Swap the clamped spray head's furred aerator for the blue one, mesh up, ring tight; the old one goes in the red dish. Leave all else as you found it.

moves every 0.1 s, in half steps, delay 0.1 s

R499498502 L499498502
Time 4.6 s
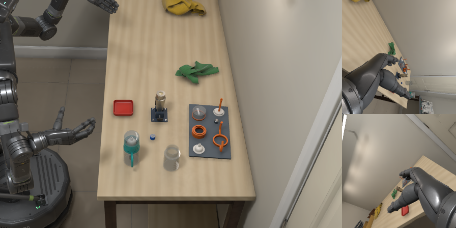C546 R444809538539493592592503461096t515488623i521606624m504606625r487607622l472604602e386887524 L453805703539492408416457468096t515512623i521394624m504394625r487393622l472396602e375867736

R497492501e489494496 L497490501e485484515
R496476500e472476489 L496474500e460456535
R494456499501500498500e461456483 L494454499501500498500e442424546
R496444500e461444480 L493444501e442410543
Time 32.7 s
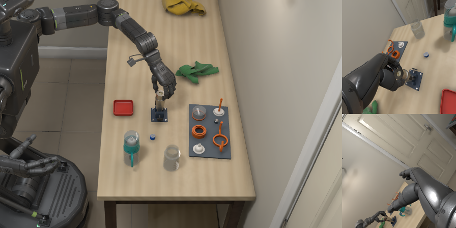C546 R426794488573493568568503427096t515488623i521606624m504606625r487607622l472604602e353869500 L517845606500600501416499554027t514473624i521430625m504432625r487437622l472436609e458805687

L500496496499380497500
L499496497499378497500e522482407
L501496498501376498500
L503496499500376500500
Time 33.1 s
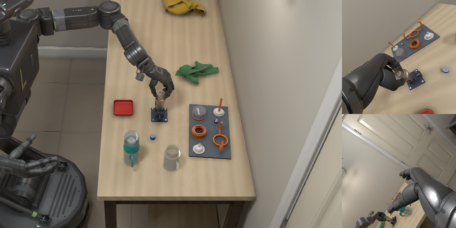C546 R426794488573493568568503427096t515488623i521606624m504606625r487607622l472604602e353869500 L517845606500600500402500478027t515473624i521430625m504432625r487437622l472436609e462802671

L502496501501394498500e506488398
L500496500501422498500e500472422
L501496503501450498500e497468448
L501496503500470500500
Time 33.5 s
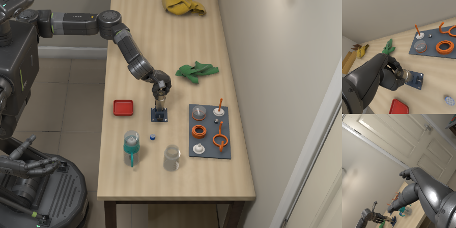C546 R426795488573493568568503427096t515488623i521606624m504606625r487607622l472604602e353869499 L517845606500600500435500424027t515473624i521430625m504432625r487437622l472436609e463799656

L501496503500484500500
hold
hold
L501496503500504500500t504475491i499516496m500508497e498488503
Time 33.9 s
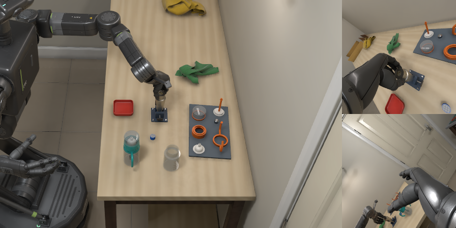C546 R426794488573493568568503427096t515488623i521606624m504606625r487607622l472604602e353869500 L517845606500600500442500418027t515473624i521430625m504432625r487437622l472436609e463798654

L501496503500516500500t501492498i500505499m500503499e499490518
L503496504500554500500t500501500i500499500m500499500r500499500l500499500
L503496504500594500500t500501500i500499500m501498500r500498500l500498500
L501496503498618499500t500501500i500498500m501498500r500497500l500497500e491492614
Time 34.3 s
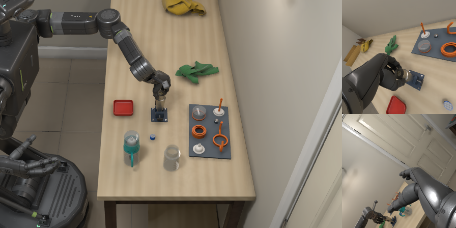C546 R426795488573493568568503427096t515488623i521606624m504606625r487607622l472604602e353869499 L517845606500600501425500434031t516475625i521428625m503431625r487436622l472435609e463797663

L498498503498622499500t500501500i500497500m500498500r500497500l500497500
L498500503500624500500t499506500i500494500m500494500r500492500l500492500
L498502503500622500500t499507499i500497500m500496500r500491500l500491500e480518590
L499500502500614500500t499504500i500499500m500498500e481510567
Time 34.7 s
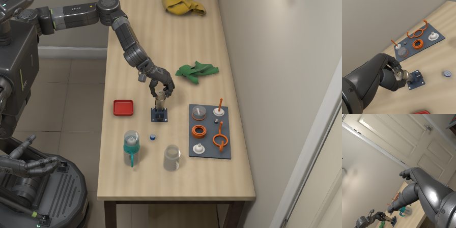C546 R426794488573493568568503427096t515488623i521606624m504606625r487607622l472604602e353869500 L517845606500600501400500499037t516478625i521425625m504428626r487432622l472430609e460797679

L501498503498602499500t499500500i500503500
L502496501497596501500
L501502503499594502500l501499500
L501500503499596502500t500497500i500502500m500502500r500502500l501502500
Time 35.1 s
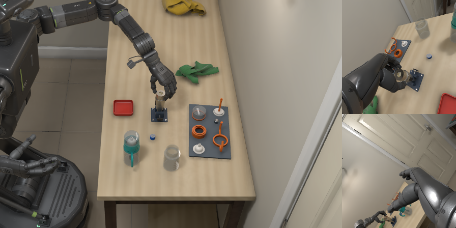C546 R426794488573493568568503427096t515488623i521606624m504606625r487607622l472604602e353869500 L517845606500600501430500572041t515481625i521426625m504425626r487425622l472424609e458802689

L501498503500598500500t500494500i500505500m500506500r500506500l500505500
L499498502498602499500i500505500l500505500
L499498502498588499500t500495500i500505500m500506500r500506500l500505500
L498500499498556499500t500501500i500501500m500506500r500506500l500505500
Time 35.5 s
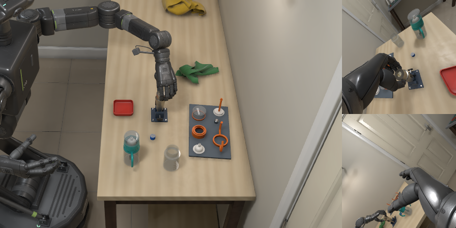C546 R426794488573493568568503427096t515488623i521606624m504606625r487607622l472604602e353869500 L517845606500600500489500599032t515477625i521430626m504431626r487431622l472428609e461808679

L500498500501524498500t500498500i500501500m500501500r500506500l500506500
L499500502501502498500t500489498i500505499m500501499
L500498504500476500500t501479495i500509498m500502499
L500498504500440500500t500483496i500507498m500502499
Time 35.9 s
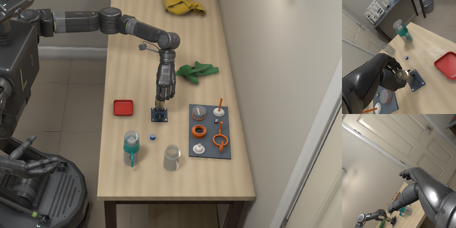C546 R426794488573493568568503427096t515488623i521606624m504606625r487607622l472604602e353869500 L517845606500600500504500600030t516477625i521432626m504433626r487437622l472435609e461808677

L499498502500412500500t501484496i500508498m500503499e480482569
L499498502500402500500t502483496i499509498m501504499
L500498500498402499500t502482495i499510497m501505498
L500498500498404499500t503479494i499512497m500506498
